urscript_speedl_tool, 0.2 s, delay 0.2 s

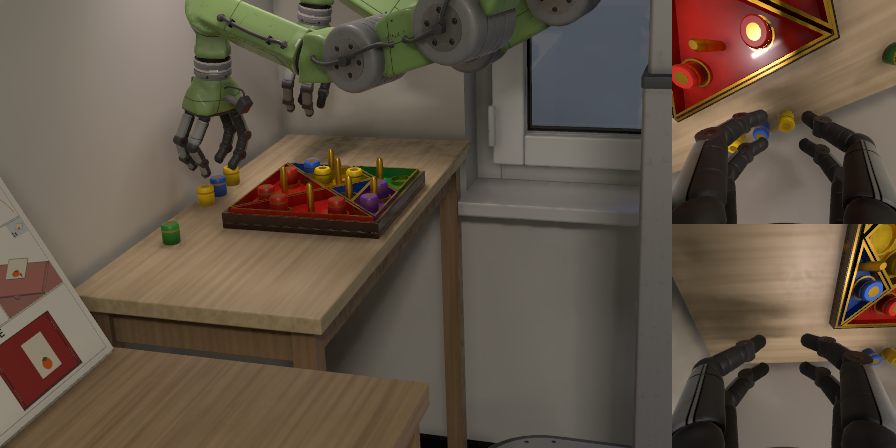R -85 486 1973, -17 98 6, -35 0 -94, 38, tips 18 -27 147, 18 27 147, -18 26 146, -18 -27 146. L -236 524 1761, -11 99 10, -74 -1 -68, 37, tips 18 27 147, 18 -26 146, -18 -27 147, -18 26 147. Base. Camera 1340, -2 34 94, 100 6 0

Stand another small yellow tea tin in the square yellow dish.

speedl(in_tool([0.001, 0.000, -0.001, 0.00, 0.00, 0.00]), a=5) # right
rq_move(178) # right
set_thumb([0.000, 0.000, 0.000]) # right
set_index([0.000, 0.000, 0.000]) # right
set_middle([0.000, 0.000, 0.000]) # right
set_ring([0.000, 0.000, 0.000]) # right
speedl(in_tool([-0.003, -0.001, 0.010, 0.05, 0.05, 0.00]), a=5) # left
rq_move(179) # left
set_thumb([0.000, 0.000, 0.000]) # left
set_index([0.000, 0.000, 0.000]) # left
set_middle([0.000, 0.000, 0.000]) # left
set_ring([0.000, 0.000, 0.000]) # left
set_base([0.000, 0.000, 0.00])
